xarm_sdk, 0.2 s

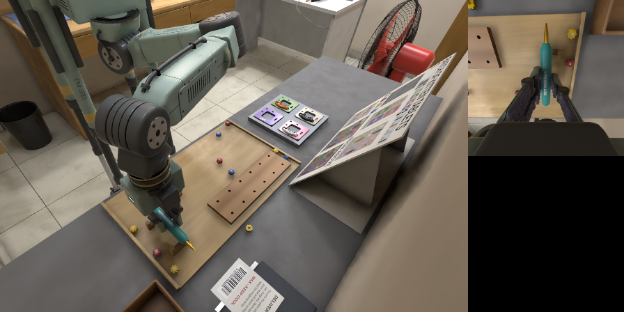R 728 -207 60, -1 2 -100, 5 -100 -2, 18. Base. Camera 996 -302 520, -48 50 -72, 70 72 3
arm.set_servo_cartesian([727.5, -207.0, 59.5, -178.9, 0.4, 2.9])
arm.set_gripper_position(125)
base.move(0.0, 0.0, 0.0)

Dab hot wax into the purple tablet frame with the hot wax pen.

arm.set_servo_cartesian([730.4, -215.6, 48.5, -179.8, 0.0, 4.4])
arm.set_gripper_position(64)
